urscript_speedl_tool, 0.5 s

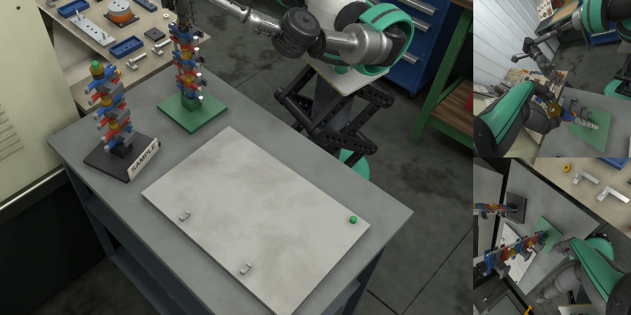R -140 832 1262, 51 17 -84, -42 90 -8, 96, tips 15 -12 123, 21 106 124, 4 106 125, -13 107 122, -28 104 102. L -152 741 1086, 0 100 0, 7 0 -100, 26, tips 15 -27 124, 24 -67 125, 6 -68 125, -10 -43 56, -22 -42 51. Base. Camera 1079, -1 77 63, 100 1 0

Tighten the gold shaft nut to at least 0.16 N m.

speedl(in_tool([0.000, 0.000, 0.000, 0.00, 0.00, 0.00]), a=5) # right
rq_move(0) # right
set_thumb([0.000, 0.000, 0.000]) # right
set_index([0.000, 0.000, 0.000]) # right
set_middle([0.000, 0.000, 0.000]) # right
set_ring([0.000, 0.000, 0.000]) # right
set_little([0.000, 0.000, 0.000]) # right
speedl(in_tool([-0.003, -0.009, 0.000, 0.00, 0.01, -1.14]), a=5) # left
rq_move(162) # left
set_thumb([0.000, 0.028, 0.005]) # left
set_index([0.002, -0.018, 0.002]) # left
set_middle([-0.001, -0.018, 0.002]) # left
set_ring([0.000, 0.000, 0.000]) # left
set_little([0.000, 0.000, 0.000]) # left
set_base([0.000, 0.000, 0.000])
